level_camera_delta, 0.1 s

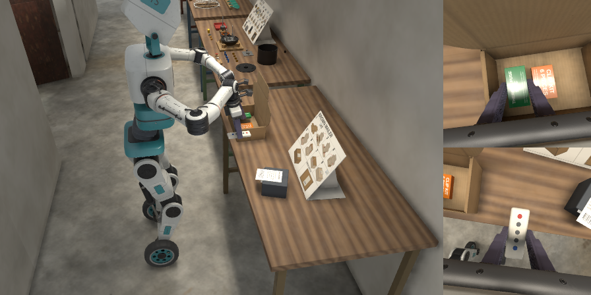R 73 1058 1542, 17 98 4, 18 0 -98, 39. L 109 1165 1886, 34 94 6, 18 0 -98, 44. Base. Camera 2039, -1 60 80, 100 1 0

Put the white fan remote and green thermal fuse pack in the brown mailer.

R500500500500500500494 L500527501500500500496 B500500500
